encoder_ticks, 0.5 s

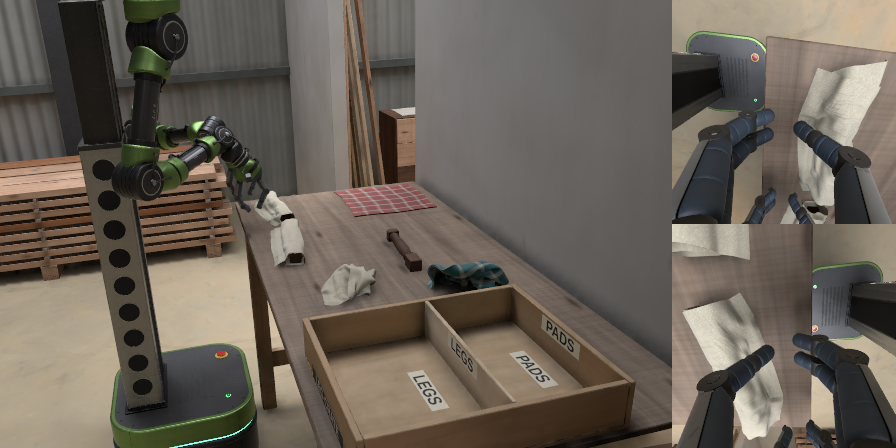R joints -47 -28 129 -32 -71 -131, 303 -74 58, 6 0 -100, -100 0 -6, 20, tips 0 -19 145, 12 18 147, -12 18 147. L joints -48 -30 131 -32 -71 -129, 292 71 62, 6 -4 -100, 100 0 6, 21, tips 0 19 145, 12 -19 147, -12 -18 146. Torso joints 704. Base. Camera 104 -1969 685, 23 91 -35, 97 -26 -4
1515,1732,3516,1681,1238,558,20,0,-19,145,12,18,147,-12,18,147,1500,1712,3534,1687,1243,586,21,0,19,145,12,-19,147,-12,-18,146,704,0,0,2048

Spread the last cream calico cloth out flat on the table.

1530,1745,3554,1710,1188,512,20,0,-19,146,12,18,146,-12,18,146,1525,1721,3570,1718,1205,536,20,0,19,146,12,-18,147,-12,-18,147,704,0,0,2048
